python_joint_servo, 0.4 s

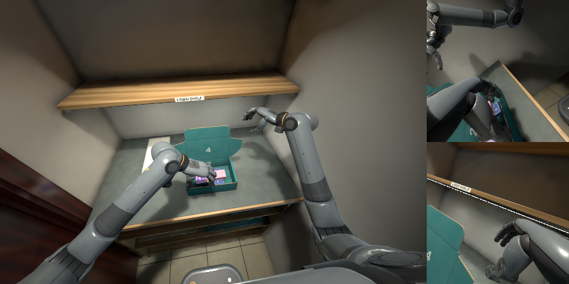R joints 13 25 8 114 54 -64 -1, 623 -243 1127, 34 45 -83, 85 23 47, 52, tips 17 13 123, 27 81 125, 6 81 125, -16 81 121. L joints 21 28 -36 119 59 -81 -30, 438 -1 981, 0 -3 -100, -3 100 -3, 66, tips 17 -5 124, 27 -87 125, 6 -88 124, -16 -88 121. Torso joints 766. Base. Camera 127 -11 1525, 71 -9 -70, -13 -99 0
right.servo_j([0.233, 0.440, 0.132, 1.993, 0.937, -1.111, -0.021])
right.gripper.move(0.052)
right.move_thumb(0.017, 0.013, 0.123)
right.move_index(0.027, 0.081, 0.125)
right.move_middle(0.006, 0.081, 0.125)
right.move_ring(-0.016, 0.081, 0.121)
left.servo_j([0.364, 0.491, -0.626, 2.081, 1.031, -1.412, -0.529])
left.gripper.move(0.066)
left.move_thumb(0.017, -0.005, 0.124)
left.move_index(0.027, -0.087, 0.125)
left.move_middle(0.006, -0.088, 0.124)
left.move_ring(-0.016, -0.088, 0.121)
torso.move(0.766)
base.move(0.000, 0.000, 0.000)

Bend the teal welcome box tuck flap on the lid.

right.servo_j([0.242, 0.440, 0.128, 1.977, 0.935, -1.107, -0.024])
right.move_thumb(0.017, 0.012, 0.123)
right.move_index(0.026, 0.081, 0.125)
right.move_ring(-0.016, 0.080, 0.121)
left.servo_j([0.370, 0.488, -0.625, 2.066, 1.035, -1.410, -0.535])
left.move_thumb(0.017, -0.004, 0.124)
left.move_index(0.028, -0.087, 0.125)
left.move_ring(-0.017, -0.089, 0.121)
base.move(-0.049, 0.000, 0.000)
